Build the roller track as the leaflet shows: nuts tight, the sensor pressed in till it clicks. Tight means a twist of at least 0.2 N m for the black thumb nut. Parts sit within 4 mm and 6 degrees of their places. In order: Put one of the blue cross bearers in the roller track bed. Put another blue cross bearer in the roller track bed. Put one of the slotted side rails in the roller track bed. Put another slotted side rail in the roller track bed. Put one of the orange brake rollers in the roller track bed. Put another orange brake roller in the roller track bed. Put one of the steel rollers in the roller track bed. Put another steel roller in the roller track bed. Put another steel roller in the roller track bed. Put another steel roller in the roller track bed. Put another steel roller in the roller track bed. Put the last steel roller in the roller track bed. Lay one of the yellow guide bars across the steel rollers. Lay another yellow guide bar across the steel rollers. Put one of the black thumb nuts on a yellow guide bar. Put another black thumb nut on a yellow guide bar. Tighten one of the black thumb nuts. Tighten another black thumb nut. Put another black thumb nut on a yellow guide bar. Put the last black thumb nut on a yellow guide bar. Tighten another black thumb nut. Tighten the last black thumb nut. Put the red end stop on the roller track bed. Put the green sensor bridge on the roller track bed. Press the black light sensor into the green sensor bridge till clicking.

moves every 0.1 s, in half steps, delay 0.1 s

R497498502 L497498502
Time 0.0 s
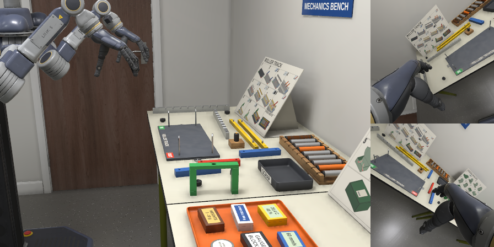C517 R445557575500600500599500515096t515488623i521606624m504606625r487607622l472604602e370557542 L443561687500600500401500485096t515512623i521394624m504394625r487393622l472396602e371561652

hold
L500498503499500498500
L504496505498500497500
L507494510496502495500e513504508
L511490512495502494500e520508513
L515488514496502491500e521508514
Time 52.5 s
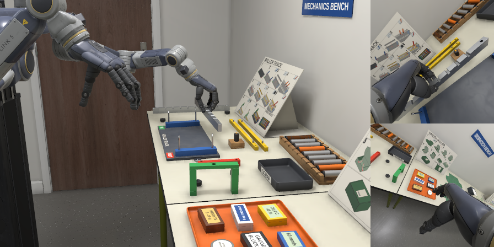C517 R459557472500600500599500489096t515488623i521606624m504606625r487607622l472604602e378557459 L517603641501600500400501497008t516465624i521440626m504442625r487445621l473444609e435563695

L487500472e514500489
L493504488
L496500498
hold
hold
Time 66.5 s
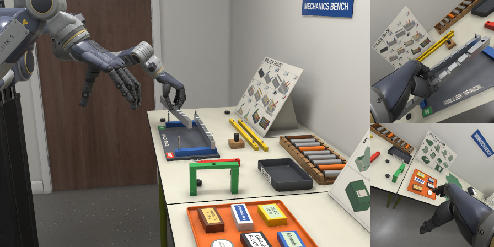C517 R459557472500600500599500489096t515488623i521606624m504606625r487607622l472604602e378557459 L487601636500600501401500490008t516465624i521441626m504443625r488445622l473446609e423567701

L493512468498512501500t498481493r500504498
L496508488
L496500498499502498500
hold
hold
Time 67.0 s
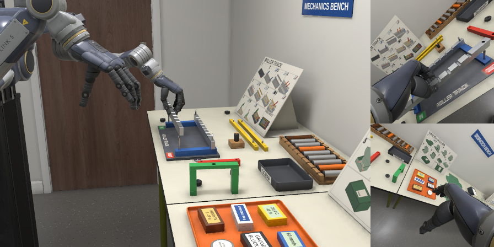C517 R459557472500600500599500489096t515488623i521606624m504606625r487607622l472604602e378557459 L486603631500600500400500496008t515466624i521441626m504443625r487446622l473446609e425568699

hold
hold
hold
L500496503i499514495m501503499
hold
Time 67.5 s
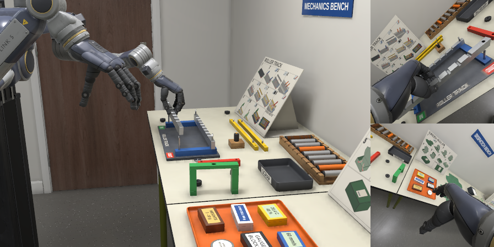C517 R459557472500600500599500489096t515488623i521606624m504606625r487607622l472604602e378557459 L486603631500600500400500496008t515466624i521441626m504443625r487446622l473446609e424568700

hold
hold
L497500502499502496500
L497504502498504494500
L497504502496504495500
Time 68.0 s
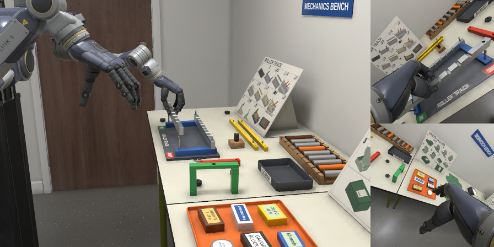C517 R459557472500600500599500489096t515488623i521606624m504606625r487607622l472604602e378557459 L486604631502600499400502497009t515466624i521441626m505442625r487445622l473446609e422569700

L498504501498504497500
L498502501
L500502503497502500500
hold
hold
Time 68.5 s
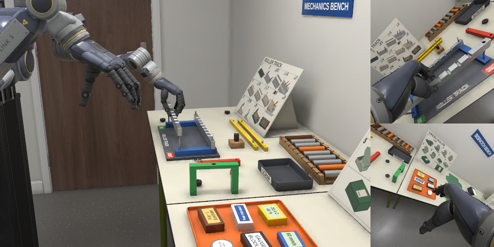C517 R459557472500600500599500489096t515488623i521606624m504606625r487607622l472604602e378557459 L487605632504600497400504500009t515466624i521441626m505442625r487445622l473446609e419571701

hold
hold
L498498501
hold
hold
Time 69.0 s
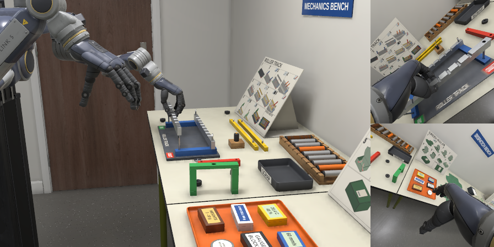C517 R459557472500600500599500489096t515488623i521606624m504606625r487607622l472604602e378557459 L487605632504600497400504500009t515466624i521441626m505442625r487445622l473446609e419571701

hold
L497500500
L497502500
L497502500
L498500501
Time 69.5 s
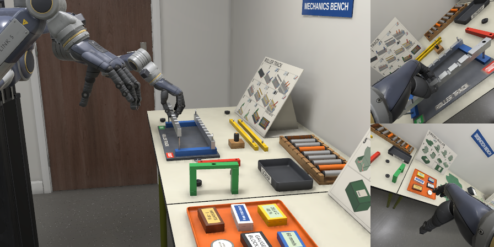C517 R459557472500600500599500489096t515488623i521606624m504606625r487607622l472604602e378557459 L486606632504600497400504500009t515466624i521441626m505442625r487445622l473446609e419571701

L498500501
L498502501
L497504500
L496502501
L497500502
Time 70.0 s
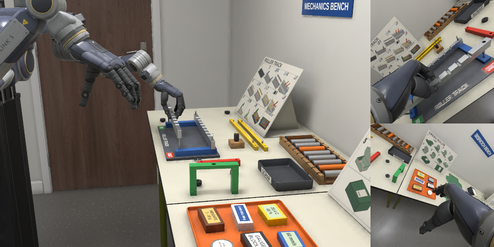C517 R459557472500600500599500489096t515488623i521606624m504606625r487607622l472604602e378557459 L486608632504600497400504500009t515466624i521441626m505442625r487445622l473446609e419572701

hold
hold
hold
Lt500481493i499514494m500502499
hold
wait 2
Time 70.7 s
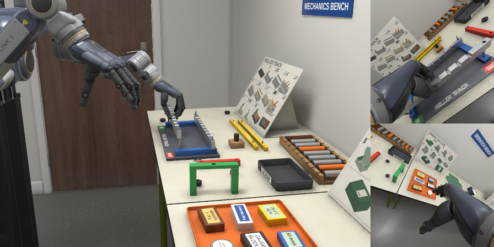C517 R459557472500600500599500489096t515488623i521606624m504606625r487607622l472604602e378557459 L486608632504600497400504500009t515466624i520441626m504442625r487445622l473446609e418572701

L498498501
L497502500
L497506500
L498508501
L498510501
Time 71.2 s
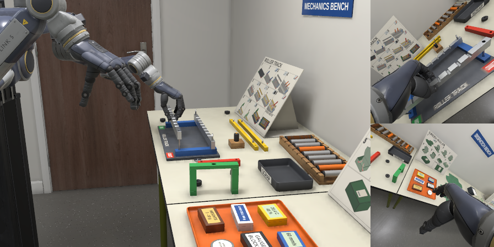C517 R459557472500600500599500489096t515488623i521606624m504606625r487607622l472604602e378557459 L486609632504600497400504500009t515466624i520441626m504442625r487445622l473446609e418573700

hold
hold
hold
hold
hold
L498510501
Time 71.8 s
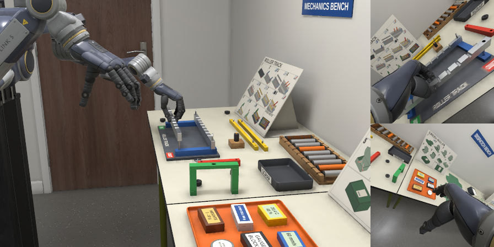C517 R459557472500600500599500489096t515488623i521606624m504606625r487607622l472604602e378557459 L486611632504600497400504500009t515466624i520441626m504442625r487445622l473446609e417574700

L498522501e496506498
L498530501e496508498
L497530500501500502500
L497522500
L498514501
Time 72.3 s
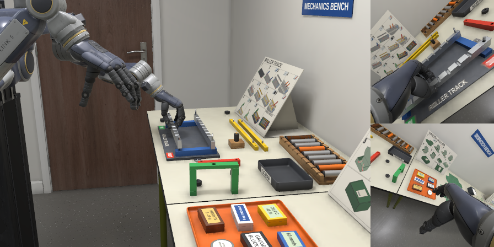C517 R459557472500600500599500489096t515488623i521606624m504606625r487607622l472604602e378557459 L486618631503600498400503500009t515466624i520441626m504442625r487445622l473446609e416577699

L498506501
hold
hold
hold
L498500501t499486495i500511496m500501500r501503498
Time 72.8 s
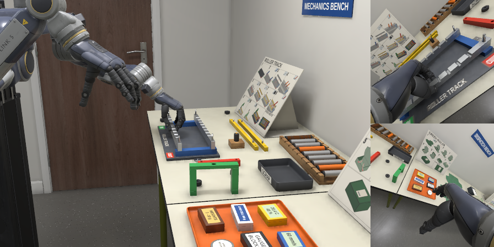C517 R459557472500600500599500489096t515488623i521606624m504606625r487607622l472604602e378558459 L487619631503600498400503500009t515466624i520441626m504442625r487446622l473446609e416577699

Lt500495499i500504499r500501500
Lt500501500i500499500m500499500r500499500l500499500
Lt500502500i500498500m500498500r500498500l500497500
Lt500503500i500497500m500496500r500496500l500496500
Lt500504500i500496500m500495500r500495500l500495500
Lt500506500i500494500m500493500r500491500l500491500
Lt500504500r500491500l500492500
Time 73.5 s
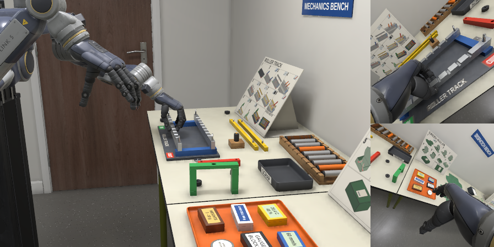C517 R459557472500600500599500489096t515488623i521606624m504606625r487607622l472604602e378558459 L487620632503600498400503500018t515470625i520437626m504438625r487440622l473441609e416577699

Li501497500l500491500
hold
hold
hold
hold
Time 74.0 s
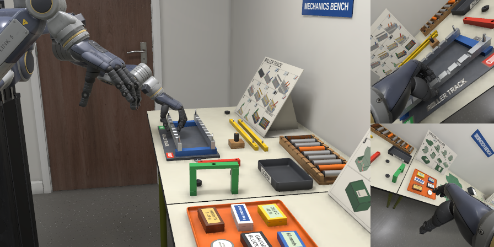C517 R459557472500600500599500489096t515488623i521606624m504606625r487607622l472604602e378558459 L486620632503600498400503500025t515474625i521433626m504433625r487433622l473431609e416577699

L495488504500506500500
L495476506500512500500
L493472510502520499500
L491474512502530499500
L489478516500534500500e473452527
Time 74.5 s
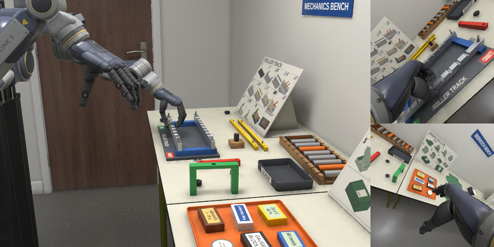C517 R459557472500600500599500489096t515488623i521606624m504606625r487607622l472604602e378558459 L485614633503600498401503515025t515474625i521433626m504433625r487432622l473431609e412571703

L489480516500536500500
L489480516500536500500
L490482517500536500500
L490482517503536500500
L489482516503536500500
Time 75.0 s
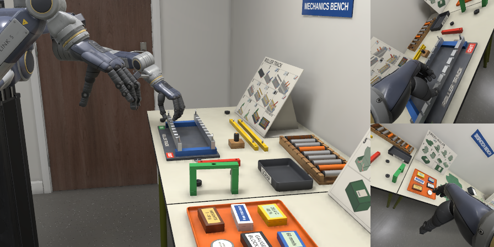C517 R459557472500600500599500489096t515488623i521606624m504606625r487607622l472604602e378557459 L483609638502600499412502548025t515474625i521433626m504433625r487432622l473431609e406559709

L489482516500534500500
L489482516500534500500
L489482516500536500500e492486503
L489484516500536500500e498488501
L489484516500536500500e500496500
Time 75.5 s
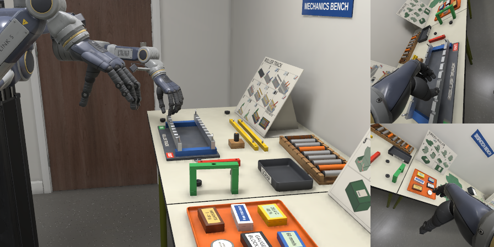C517 R459557472500600500599500489096t515488623i521606624m504606625r487607622l472604602e378558459 L480604642502600499433502575025t515474625i521433626m504433625r487432622l473431609e402554711

L489482516501536502500e504502499
L489482516503536500500
L488484514502538499500
L489482516500536500500
L489482516501536502500
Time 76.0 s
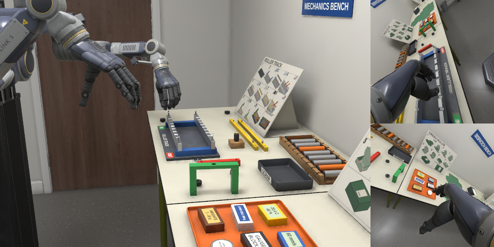C517 R459557472500600500599500489096t515488623i521606624m504606625r487607622l472604602e378557459 L477599646501600499463501593025t515474625i521433626m504433625r487432622l473431609e404555710

L489482516501536502500
L489482516501536502500e519492498
L491484514501534502500e523486498
L491486512501530502500e519488498
L492488509500522500500
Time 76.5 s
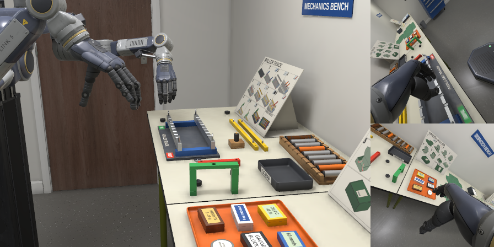C517 R459557472500600500599500489096t515488623i521606624m504606625r487607622l472604602e378557459 L475595650500600500496500600025t515474625i521433626m504433625r487432622l473431609e409553709

L495492506500514500500
hold
hold
hold
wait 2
R498494501 L498494501
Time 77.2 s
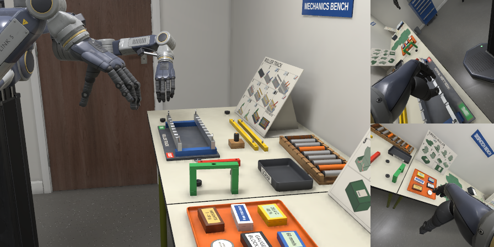C517 R459557472500600500599500489096t515488623i521606624m504606625r487607622l472604602e378557459 L475594650500600500502500600025t515474625i521433626m504433625r487432622l473431609e410553709

R498480501e502482499 L498482501e503480500
R497464500e502466499 L498466501e503466500
R497456500e503460500 L496456501e502462499
R498458501e503460500 L496458501e502460499
R498466501e498464501 L498466501e502462499
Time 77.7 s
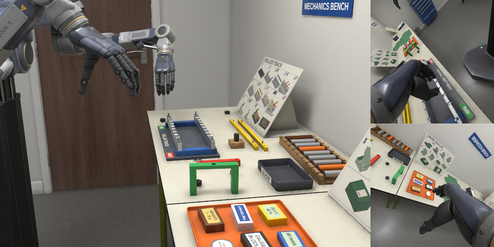C517 R459547472500600500599500489096t515488623i521606624m504606625r487607622l472604602e378549459 L474585651500600500502500600025t515474625i521433626m504433625r487432622l473431609e410544709

R498482501e497480502 L500482500e501478502
R497496500
hold
hold
hold
hold
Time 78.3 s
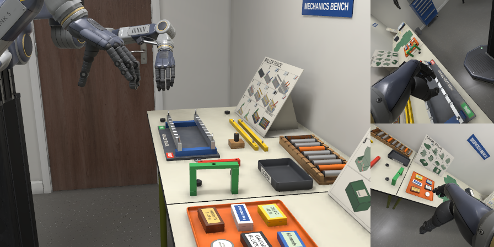C517 R459546472500600500599500489096t515488623i521606624m504606625r487607622l472604602e378546459 L475583650500600500502500600025t515474625i521433626m504433625r487432622l473431609e410541709

B503500501
B509500505
B517500510
L503502500 B526500514
B534500518
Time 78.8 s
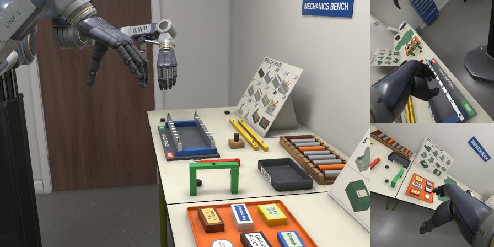C517 R469545474500600500600500492096t515488623i521606624m504606625r487607622l472604602e388546459 L479583653500600500499500600025t515474625i521433626m504433625r487432622l473431609e414541710

B540500522
B545500525
B550500527
B554500530
B556500531
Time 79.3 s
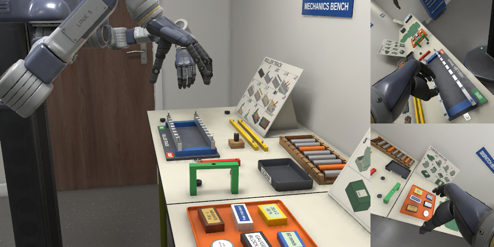C517 R506545482500600500600500502096t515488623i521606624m504606625r487607622l472604602e427546459 L498583661500600500489500599025t515474625i521433626m504433625r487432622l473431609e427541711

B557501532
R497498502 B558501532
B557501531
B554500530
B551500528
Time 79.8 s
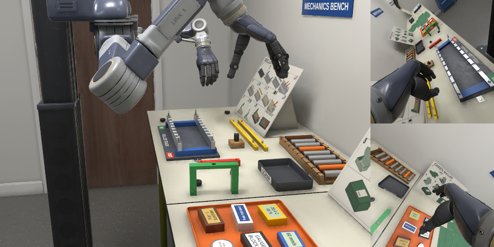C517 R550546498500600500599500514096t515488623i521606624m504606625r487607622l472604602e474546465 L521583675500600500477500597025t515474625i521433626m504433625r487432622l473431609e443541716

B547500526
B541500523
B534500519
B527500515
B519500511
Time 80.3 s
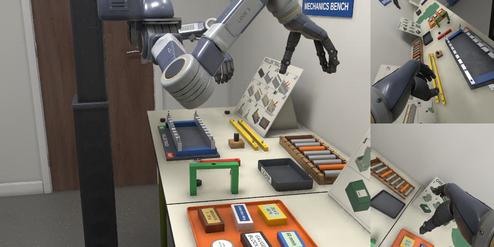C517 R578546512499600500598500522096t515488623i521606624m504606625r487607622l472604602e504546473 L534583685500600500469500595025t515474625i521433626m504433625r487432622l473431609e453541720

B511500506
hold
hold
hold
hold
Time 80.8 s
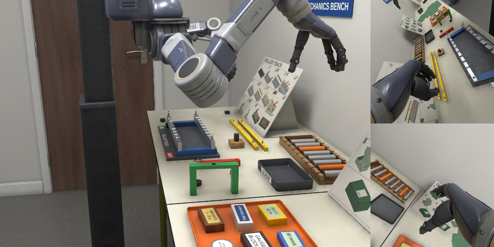C517 R581545513500600500597500523096t515488623i521606624m504606625r487607622l472604602e508546474 L535583687500600500468500595025t515474625i521433626m504433625r487432622l473431609e455541720

hold
hold
hold
hold
R500510510500494500500t500501501i500499501m500498500r500498500l500499501
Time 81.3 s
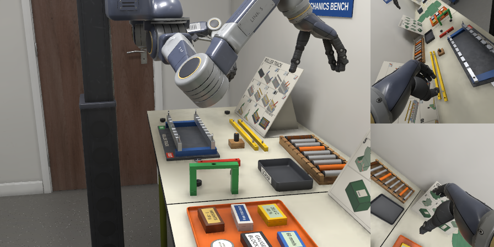C517 R581545513500600500597500523096t515488623i521606624m504606625r487607622l472604602e509546474 L535583687500600500468500595025t515474625i521433626m504433625r487432622l473431609e455541720

R506524525502486499500t500510501i500490501m500490500r500490500l500493504
R514538542503476500500t500511501i500487501m500488500r500488500l500492504 L500500500
R517550552503470500500t500515501i500487500m500488500r500488500l501492504
R517558560504466499500t500513500i500488500m500488500r500488500l501491504
R517560562504464499500t500513500i500488500m500488500r500488500l500492503
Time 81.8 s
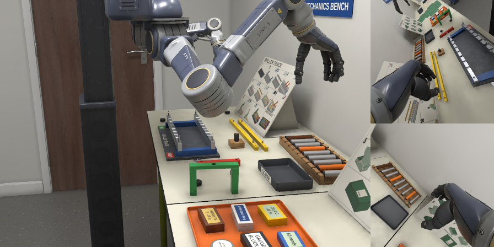C517 R585557526499600503589500545071t515504624i521589625m504591625r488591622l472594607e513555478 L536583687500600500468500595025t515474625i521433626m504433625r487432622l473431609e455541720

R517560562504464499500t500512500i500487500m500488500r500488500l500490502e519538523
R518560561505464496500t500512500i500488500m500488500r500488500l500487501e518534524
R518560561505464496500t500509500i500495500m500490500r500490500l500489500
R518560561506464498500t500502500i500496500m500495500r500495500l500496500
R519560563506464498500t500502500i500498500m500497500r500497500l500497500
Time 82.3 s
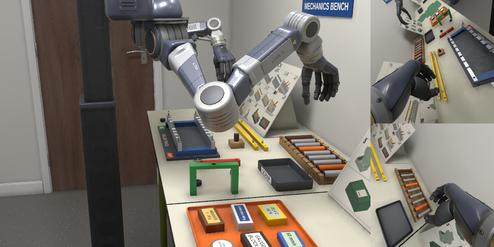C517 R591574543499600507568496573041t515519624i521575625m504574625r488575622l472578610e519565486 L535583687500600500468500595025t515474625i521433626m504433625r487432622l473431609e455541720

R519560563505466496500l500498500
R517560562505466496500t501510498i500494499m500497499
R517560562505464496500t500502500i500498500m500499500e529516533
R518560561504464495500i500501500
R518560561504464495500l500499500
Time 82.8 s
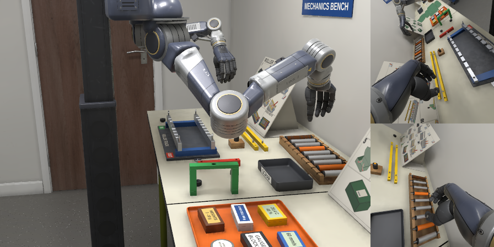C517 R596592561498599510539491592034t515523624i521571625m504573625r488573622l472576610e528571496 L536583687500600500468500595025t515474625i521433626m504433625r487432622l473431609e455541720

R519560563505464496500t500498500
R519560563505466496500
R518560561505466494500
R517560560505464494500
R517556557504466495500
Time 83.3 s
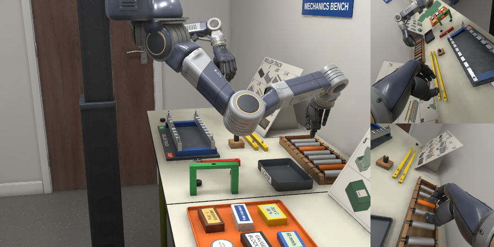C517 R602609579498599514504486599037t515521624i521573625m504573625r488573622l472575610e539573510 L536583687500600500468500595025t515474625i521433626m504433625r487432622l473431609e455541720

R517552552504470495500
R511544534504480495500e528492541
R503532518502490496500
R501516504
hold
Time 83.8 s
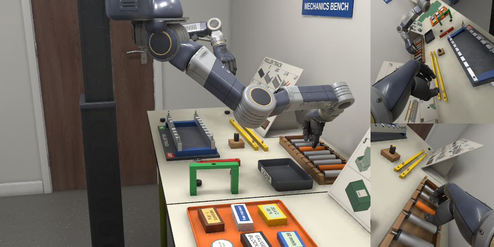C517 R605620588498599515487484598037t515521624i521573625m504573625r488573622l472575610e545572520 L536583687500600500468500595025t515474625i521433626m504433625r487432622l473431609e455541720

hold
hold
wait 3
R496496498
hold
hold
